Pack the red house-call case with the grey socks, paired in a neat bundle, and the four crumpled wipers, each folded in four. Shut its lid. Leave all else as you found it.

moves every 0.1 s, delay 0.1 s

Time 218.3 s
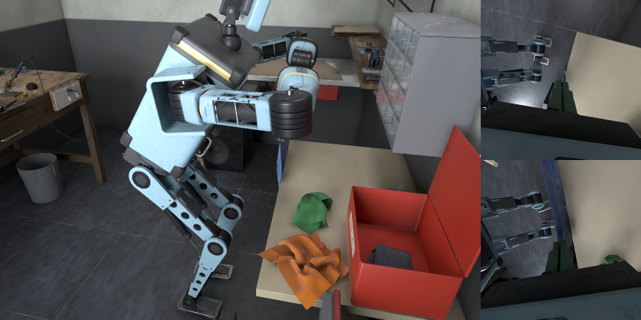C529 R538634519491599512597511479002e530575437 L550634572487599494597512478002e563578653

R526523494499501493500 L527522495499500492500
R529520493499500492500 L530519494498500491500
R531518493499500491500 L532518493498500491500
R532518493498501491500 L533517493498500491500e502505497
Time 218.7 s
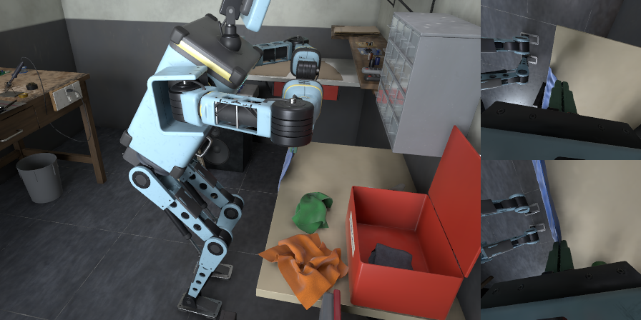C529 R550642516502599510598500479002e530580437 L562643570498600491598500478002e564583652

R532517493498501491500 L533516494498500491500
R533515493499500491500 L534514494498500491500
R533513493499500492500 L534512493499500492500
R534510493498501492500 L535509492499499492500
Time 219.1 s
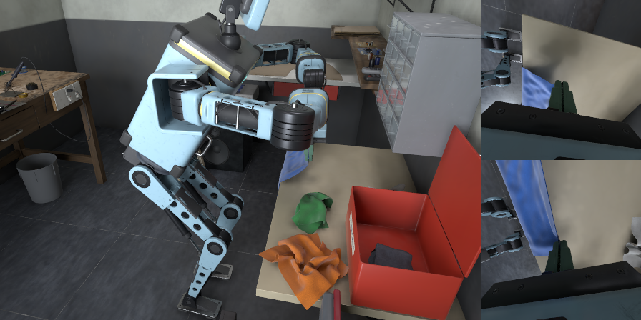C529 R563649513513599508597489478002e531583438 L576649567509599489597489478002e565585649

R535508493498501492500e503501503 L536508492498500492500
R536507493499500492500e503500504 L536507493498500491500e504502493
R536506492499500492500 L536506493499500491500e504501493
R535506492498501492500 L536505492499500492500e504503492
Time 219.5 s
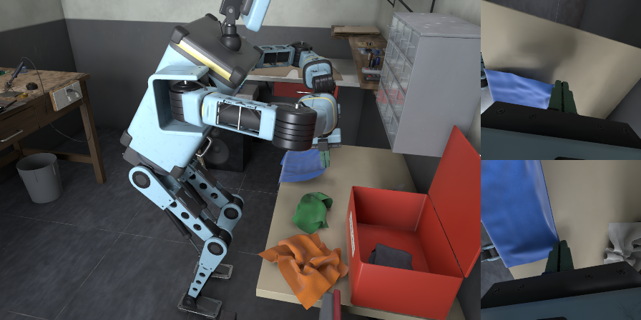C529 R579652510524597505595478478002e533583440 L591652563521597487595477479002e567587646

R535507492498501492500 L535506492498500492500e504504491
R536506493498500491500 L536504493498499491500e504503491
R534504493498500491500 L535503493498500491500e504503491
R528503494499500492500 L528502494499500493500
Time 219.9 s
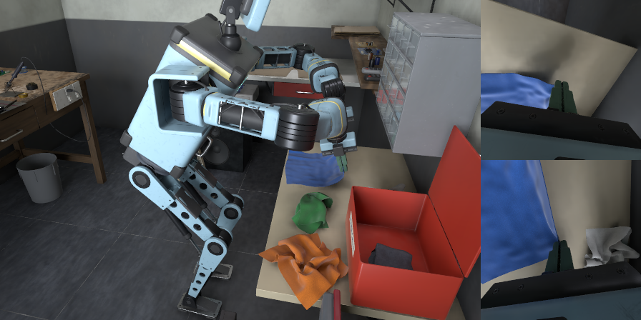C529 R593654507535594502592466478002e535585443 L605654560531594484592466481002e569588642

R520502496499500494500 L520501496499500494500
R510501498 L510500498
hold
hold
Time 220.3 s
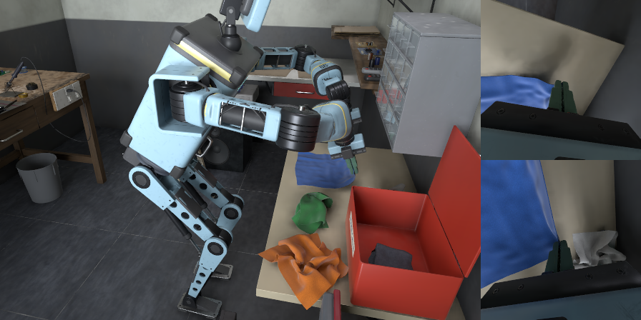C529 R598655506540592501590461478002e535586443 L611655559536592483590461481002e569589641

L500500500
R499499499 L499499500
R495495499501500501500 L494495500501500501500
R490489499501500502500 L488490500501500503500
R484484499501500503500 L481485500501500504500
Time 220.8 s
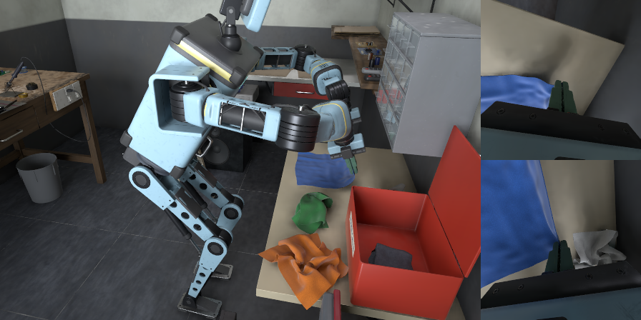C529 R597653506539592502590463478002e534585442 L609653559535592484591462481002e569588641

R480482499500500504500 L475481501501500505500
R476484500 L471483501501500505500
R472489500500500501500 L469488501501500505500
R471493500 L468492502501500504500e498492504
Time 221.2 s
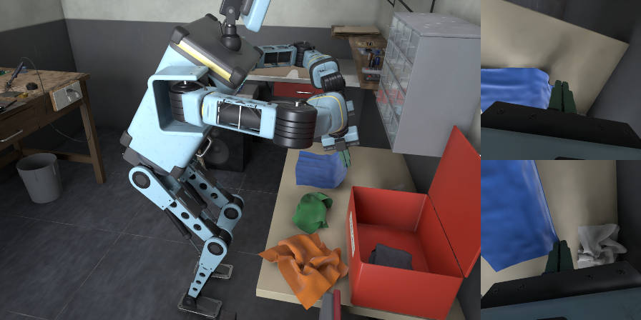C529 R588647506535594502591466478002e531581438 L598646559529595485593469480002e568585643

R471495500 L467494502501500503500
R471500500500500499500 L467500502501500503500
R472506500500500498500e494500493 L468506502501500503500
R473510500499500498500 L469510502501500503500
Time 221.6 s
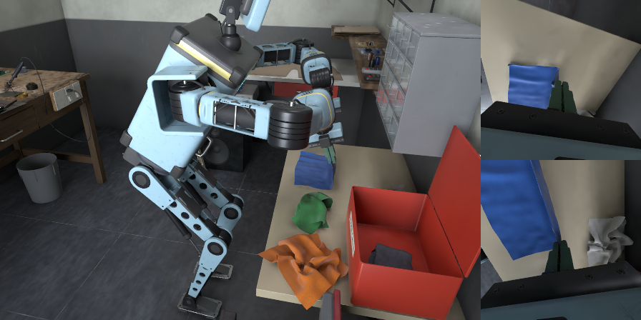C529 R575645506537593503591465478002e528581434 L584645560524596486594473480002e568584645

R474512501499500498500 L469513502
R476516501499500498500 L473518502500500501500
R480519500499500498500 L477521501e500511498
R486517500500500498500 L482519501e501507498
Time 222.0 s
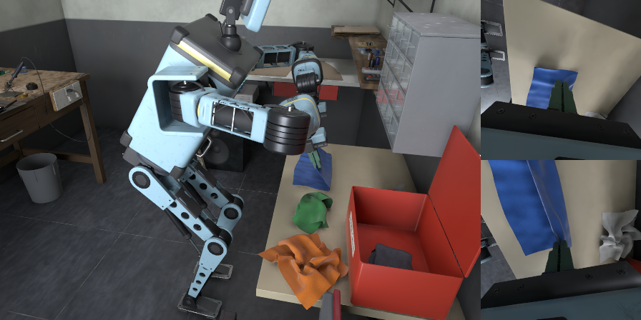C529 R564651506540592501590462478002e527584432 L571651561522597486595475480002e568588644

R491512500500501498500 L488513501e501505498
R494507500 L494507501e500505499
hold
L500500500
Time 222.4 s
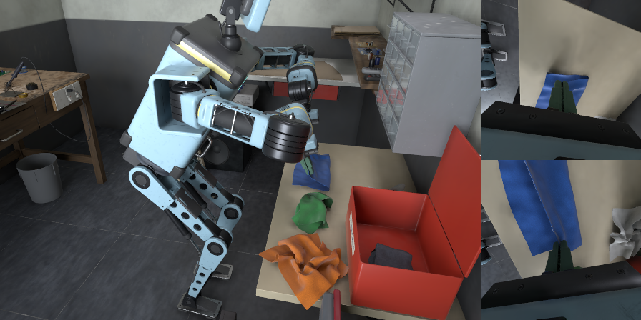C529 R561656506541591501589460478002e527587432 L567656561522597486595475480002e568590644

hold
L500500500
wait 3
R497503500 L500503500
R494507500 L499507499
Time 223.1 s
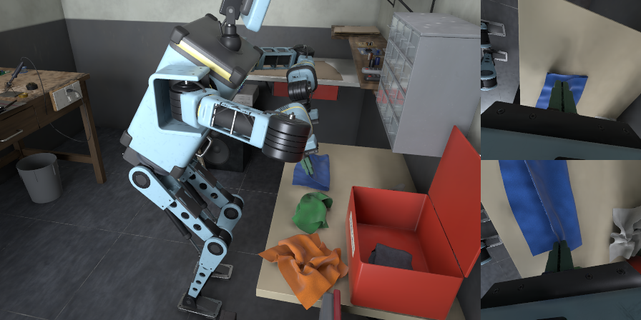C529 R561656506541591501589460478002e527587432 L567656561522597486595475480002e568590644

R491510500 L498511498
R488512500 L497512498
R487513501 L497513498
R488512501 L497513498
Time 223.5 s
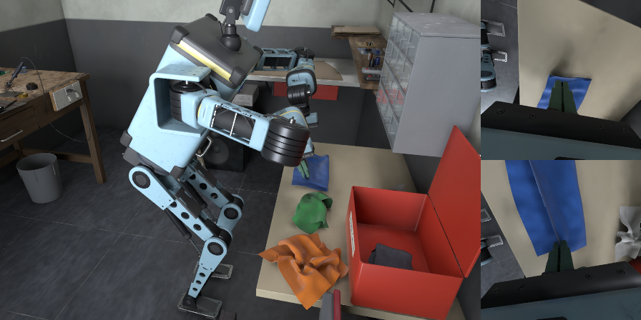C529 R557660507541591501589460478002e527591432 L566661560522597486595476480002e568594642

R490510501 L498511499
R494507501 L498508499
R497504501
hold
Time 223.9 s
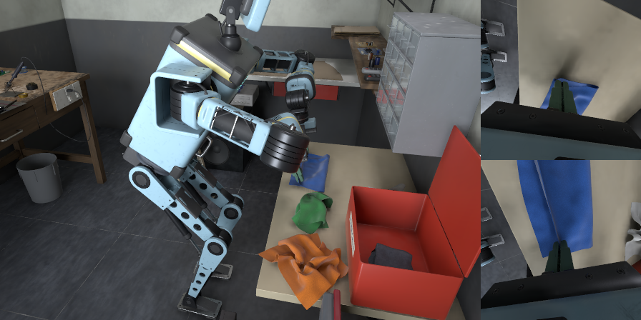C529 R553664507541591501589460478002e527594433 L565665560522597486595476480002e568596641

hold
hold
R499500500500500500528 L499500501500500500529
R497499500 L498500501
R497499500e501496501 L497500501
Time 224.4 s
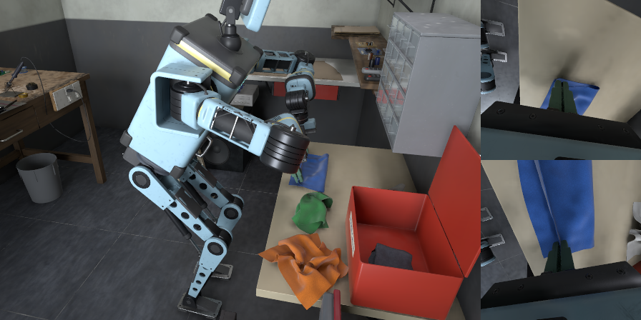C529 R553664507541591501589460478018e527594433 L565665560522597486595476480012e568596642

R498499500 L497500500
R498500501
hold
hold
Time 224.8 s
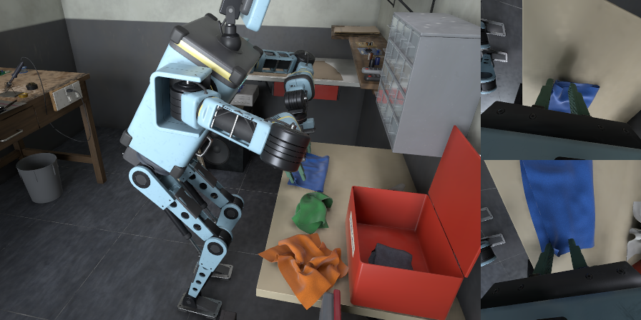C529 R552664507541591501589460478030e527593433 L564665560522597486595476480031e568596641

hold
R500495499 L500493501
R499488498 L499486503
R498481497 L499480504
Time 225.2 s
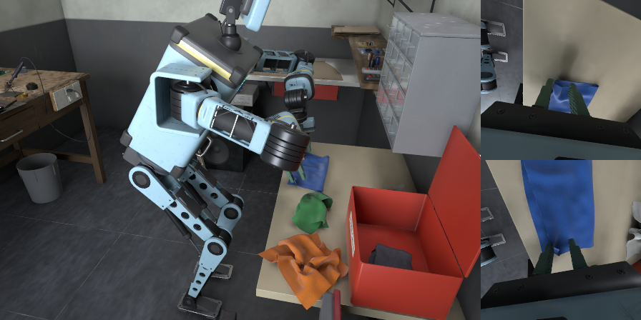C529 R551662507541591501589460478030e527592432 L564662561522597486595475480031e568594642

R498476496 L501476506
R500475494 L503475507
R502475494 L504475507e497481510
R502475494 L504475508
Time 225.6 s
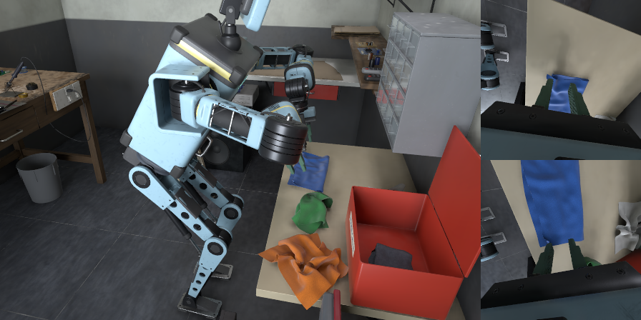C529 R551651505541591501589460478030e524585429 L565651563522597486595475480031e567588646

R502476495e494480493 L504475508
R501480496 L503480506
R501486497 L502486504
L501494502
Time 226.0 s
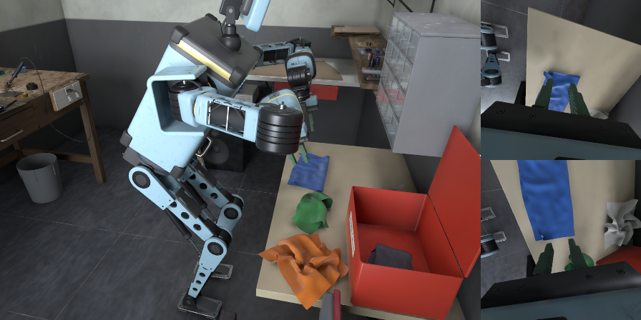C529 R552642503541591501589460478030e522579427 L566643566522597486595475480031e565583650

L501498501
R500500500
hold
R500500499500500500515 L500501499500500500507
R500499496501503501500 L501501499499497501500
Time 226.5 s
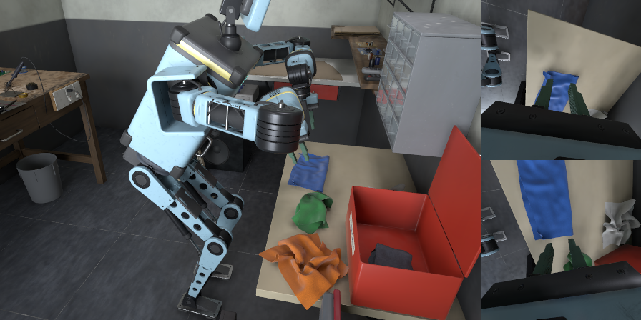C529 R552642503541591501589460478030e522579427 L566642566522597486595476480031e565582650

R499498492502508501500 L501502499499492502500
R498497487503512502500 L502502498498487502500
R498497484504515502500 L503503497497485502500
R498496483504516502500 L503503497497484502500
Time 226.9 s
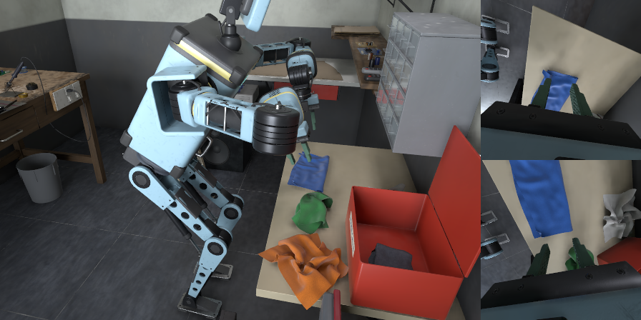C529 R551641499539592499586463465045e518579424 L567643565521597487597478494038e565584649

R498496483504516503500 L503504498497483502500
R498496483504516503500e486497489 L503504498497484502500e502500496
R498496483504516502500e487496490 L503503497497484502500e502502496
R497495483504516502500 L503502497497483503500
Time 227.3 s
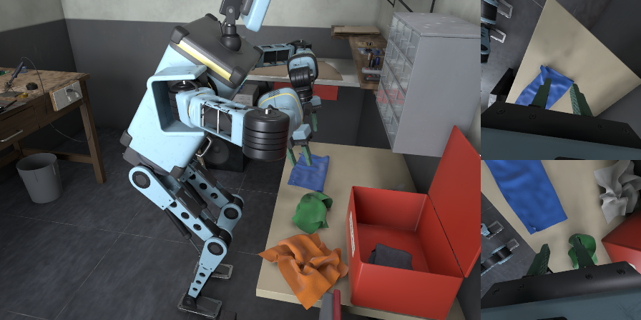C529 R550639492535593496576469443045e512578419 L568645564522597488596481518038e566585647

R497495484504516503500 L502503498497483503500
R498496484504517503500 L502503498497484502500
R499497484505517502500 L503504497497484502500
R499497485505516501500 L503504497497483502500
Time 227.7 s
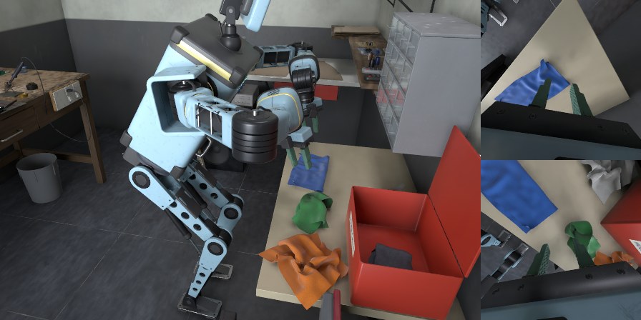C529 R549638484530595494560476424045e506579415 L569646563521597489589486543038e567588646

R500497486504516501500 L503503497497483502500e502500497
R501497487504516501500 L503503498497484502500
R502497487505516500500 L503503498497484503500
R501498487505516500500 L502503497497484503500
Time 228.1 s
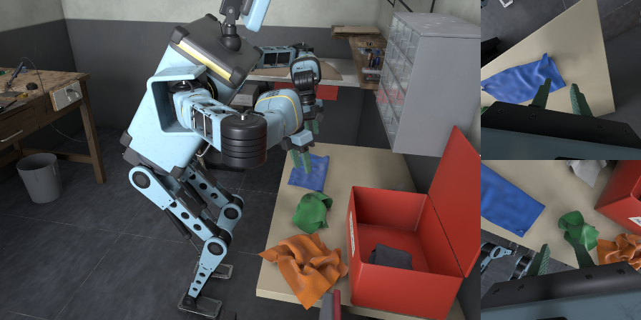C529 R549636478528596493540482410045e500579412 L571647562520597490576491564038e568589644

R501498487505516501500e488498494 L502504497497484502500
R501497487504516501500 L503507496497484502500
R501497487504517500500 L504509496496483503500
R501497488505516500500 L504511495496483503500
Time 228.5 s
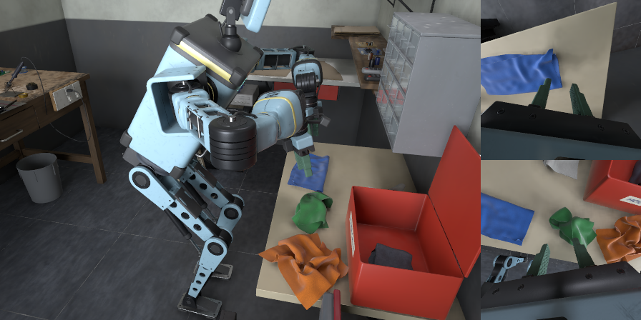C529 R549635473526596494517489402045e495579410 L572650561519598491558497581038e568592643

R501498488505516501500 L503513494497484503500
R501498487505516501500 L503514494497484503500
R501498487504516500500 L504513494496485503500e500507496
R501498490503513500500 L503510495497488503500
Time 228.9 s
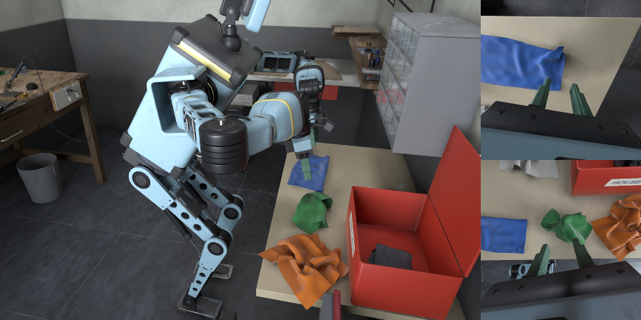C529 R550634467524597495493497400045e491580408 L573655558516598490536503593038e569596641

R500498494502509500500 L502507497498491502500
R500499497 L501504499
hold
hold
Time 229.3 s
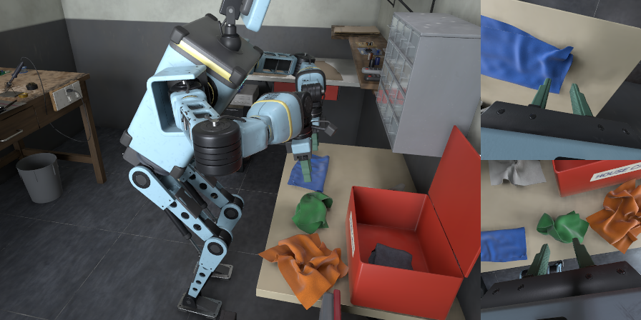C529 R550633465524597495482499402045e489580408 L574658557515598489526506596038e568598640

L499505499
L499511499
L499518498
L499520497
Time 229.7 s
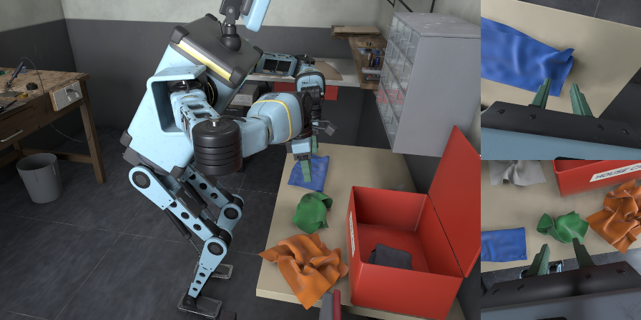C529 R550633465524597495482499402045e489580408 L574662556515598490526506596038e568600639

L499518498
L500512499
L500506500
L500503500
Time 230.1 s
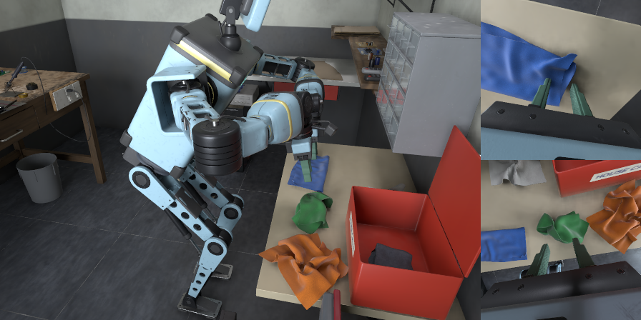C529 R550633465524597495482499402045e489580408 L573667556516598490526506596038e568603638

hold
hold
L500503500500500500462
hold
hold
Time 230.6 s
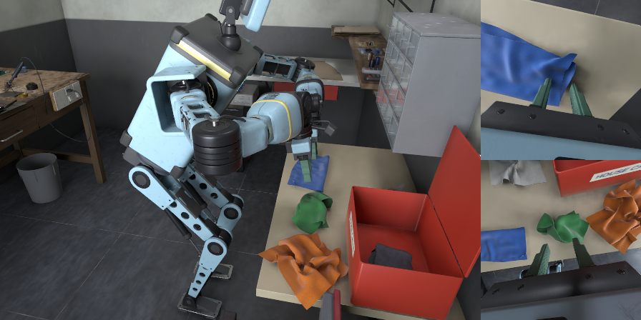C529 R550633465524597495482499402045e489580408 L573667556516598490526505596021e568603638

hold
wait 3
L499505500500500501500
hold
hold
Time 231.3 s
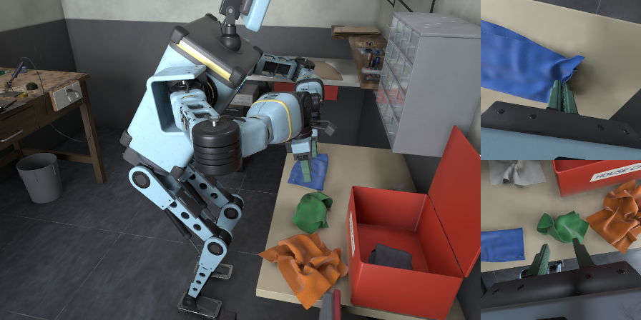C529 R550633465524597495482499402045e489580408 L574667556516598489527506596003e568603638

L499499498
L498492496
L497485493499501501500
L498479491e504489495
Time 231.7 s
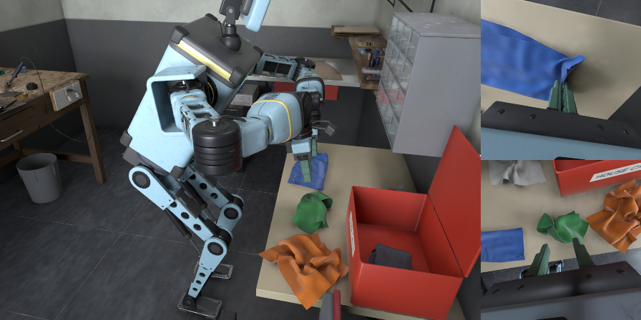C529 R550633465524597495482499402045e489580408 L573663554515598489527507596002e569602637

R500500500 L497477487498502500500e505488490
L496479483e506490487
L494481481498501500500e506492484
L495482480498501501500e506492483
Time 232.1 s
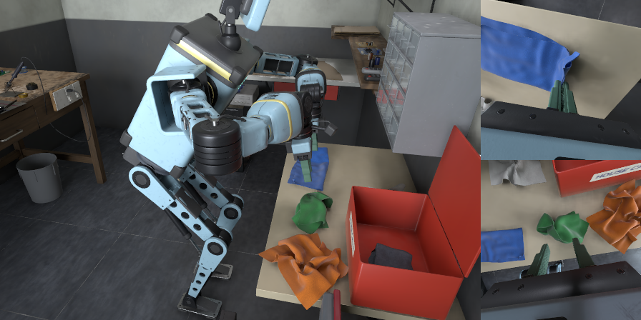C529 R550634465524597495482499402045e489580408 L571654547515598486529509595002e571597632

L494485479498502501500
L494487478498502500500
L494491476498502500500
L493494475498503500500
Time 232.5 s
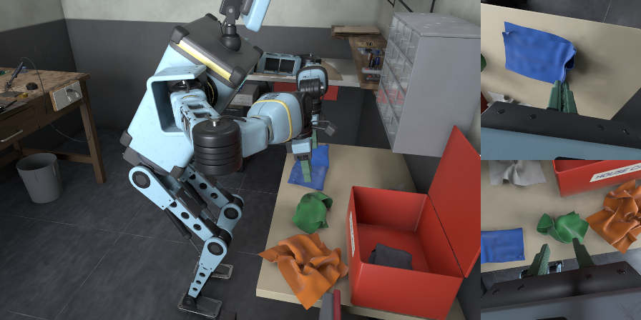C529 R550633465524597495482499402045e489580408 L569648538514598483531512594002e573595623

L493496475499503500500
L494497474498503500500
L493502474498503500500
L492508476498503500500e500503477
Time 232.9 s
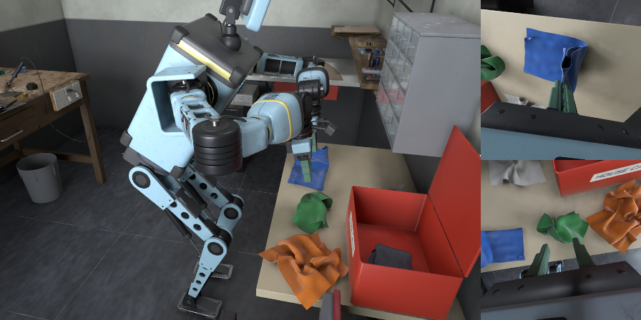C529 R550633465524597495482499402045e489580408 L566648527513597481535514593002e574596613

L493510476
L494509477498502500500
L494508482
L496505488
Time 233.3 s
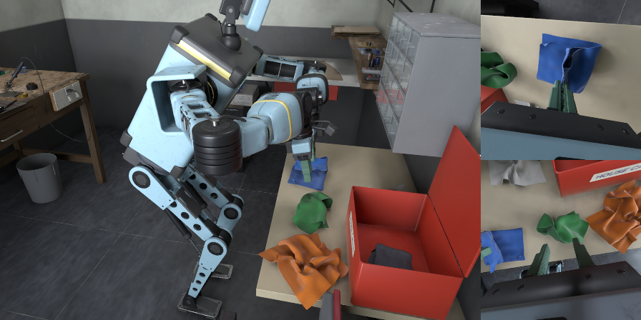C529 R550634465524597495482499402045e489580408 L563652517512597479538515591002e574598605

L498503493499501500500
hold
L500500500
hold
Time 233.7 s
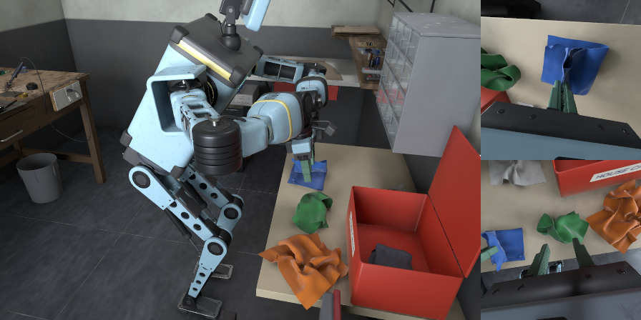C529 R550633465524597495482499402045e489580408 L562652516512597478538516591002e573599603

hold
R499500498501500500500 L499500497502500499500
R499500495502500500500 L497501493505500498500
R499500493502500500500 L495501489508500498500
R498500491502500500500 L495502488510500498500
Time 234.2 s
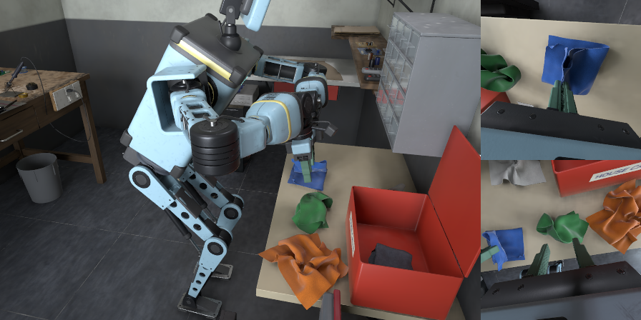C529 R550633464524597496482501402045e487580407 L561653514514597483539511592002e573598597

R498500491503500499500 L495505488510501497500
R498500491503500499500 L496508490510501497500
R498500491503500499500 L497510491511500498500
R499500491503499499500 L497512492511500498500
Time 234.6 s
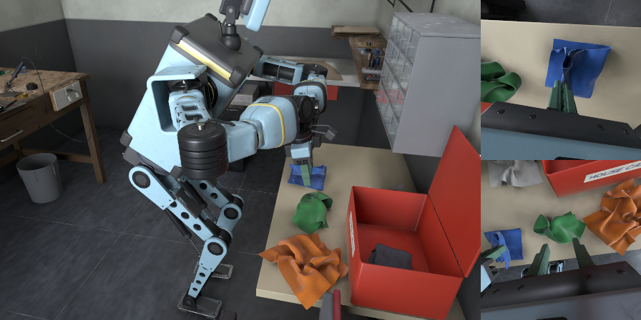C529 R549633460524597500482505402045e480581405 L559655509517598498539495592002e570597583

R498500491 L497515494510500498500
R498500492502500500500 L497517495510500498500e490501477
R499500493502500500500 L499515497508499498500
R499500495502500500500 L500510498505499498500
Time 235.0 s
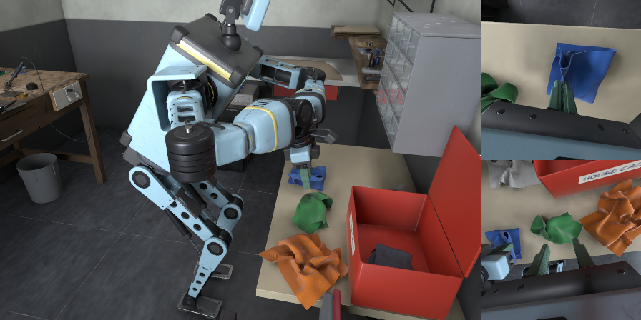C529 R548634456525597504483508402045e475582404 L558662506520597513539480590002e565597573

L500505499503500499500
R500500499
hold
L500500501
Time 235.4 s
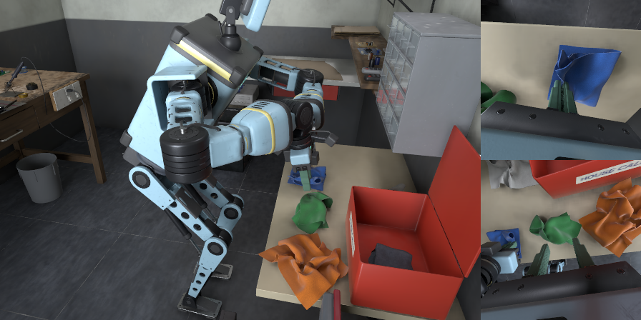C529 R548633455525597505483510402045e474582404 L558663506521596516538476589002e564598571

L500500500500500500528
L499500498
L498500496
L497500494
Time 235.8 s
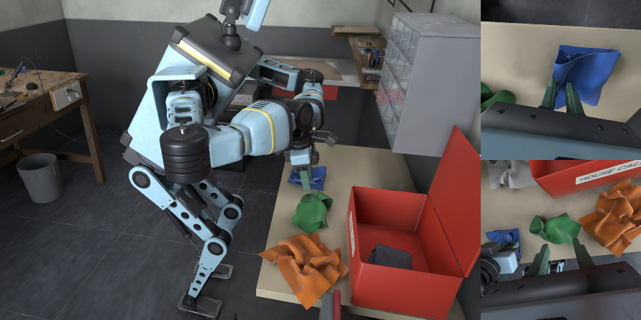C529 R548634455525597505483510402045e474582404 L558663506521596516538476589030e564598571

L497499494
hold
hold
hold
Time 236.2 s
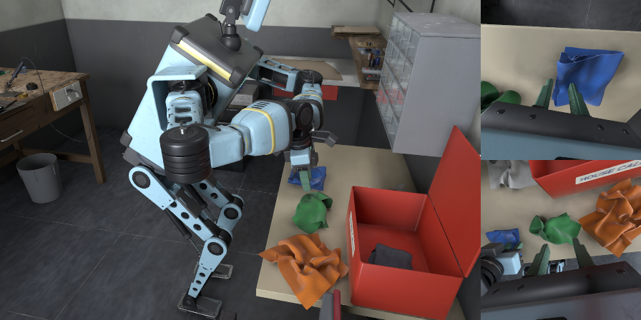C529 R548634455525597505483510402045e474582404 L557663504521596516538476589030e563598569

hold
L498499494498500501500
L496497488496500501500
L495490487493501501500
L495483490491501501500
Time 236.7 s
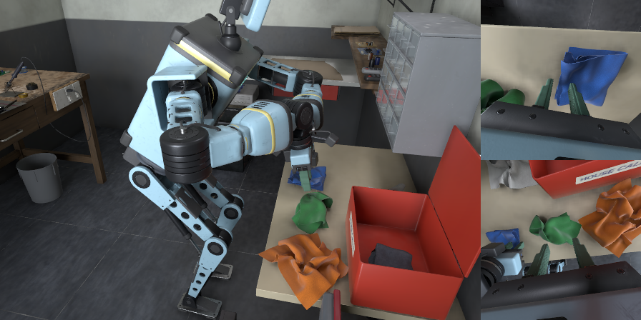C529 R548634455525597505483510402045e474582404 L556662501520597512538480590030e563598569

L498479498491501501500
L501479506493500501500
L503480513494500501500e512490522
L504481516495501500500e512489525
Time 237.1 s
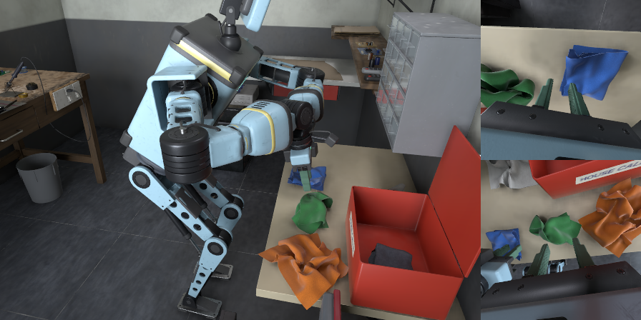C529 R548634455525597505483510402045e474582404 L555653501519598500540492591030e567595576

L504482517495501499500e511491526
L504483518495500500500
L505485520496499500500
L506488522497499500500
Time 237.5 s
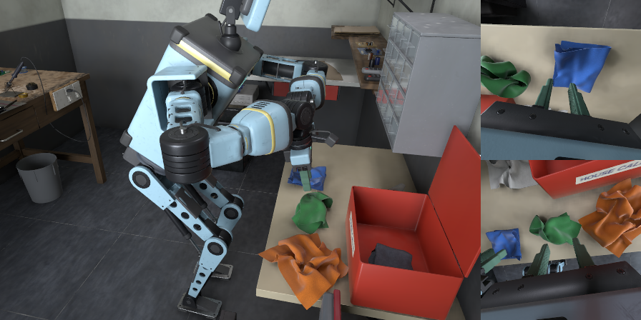C529 R548634455525597505483510402045e474582404 L557646509519598492540499592030e572591588

L506491523498499499500
L506491524498499499500
L506492524497499500500
L506493524497499500500e504494530
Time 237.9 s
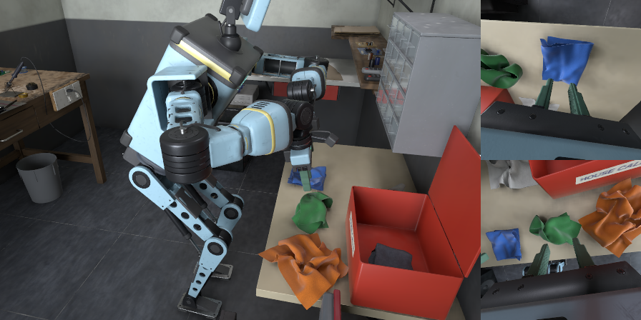C529 R548634455525597505483510402045e474582404 L560641519521597489539502592030e574591600

L506492524498498500500e503494529
L506492523498498500500
L505494518
L504496513499500500500
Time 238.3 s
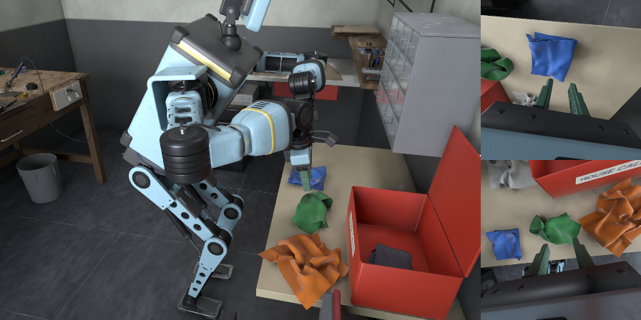C529 R548633455525597505483510402045e474583404 L563638529521597485537506593030e575589611

hold
hold
L500500500
hold
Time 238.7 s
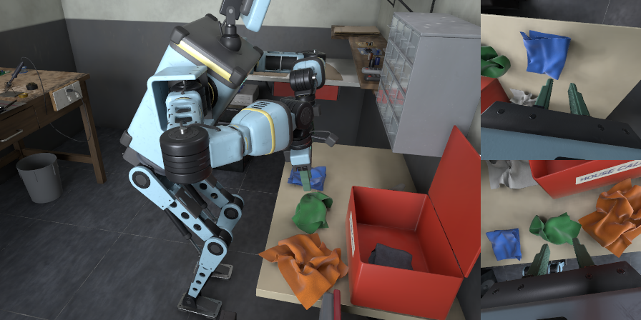C529 R548634455525597505483510402045e474582404 L563637531521597485537507593030e575589613

R500500502500500500489 L500500501
R502501509 L502500505
R504502517500501500500 L504500511500500499500
R505503526499502501500e529495506 L506500518499500499500
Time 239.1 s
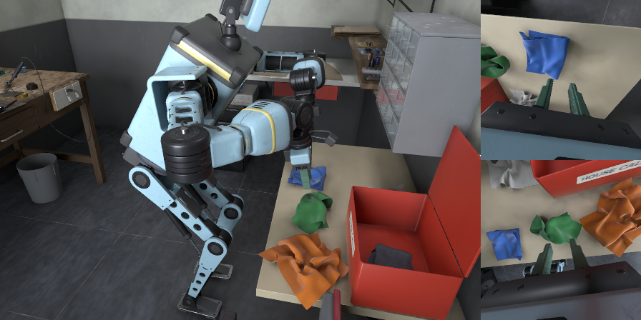C529 R548634458525597505482510402034e478582405 L564637532521597485537507593030e575589616

R506503533499503501500e536494509 L507500523
R508503537499503501500e540494511 L509500525499501499500
R508504537500503501500 L509500525
R507504536500503501500 L508501525
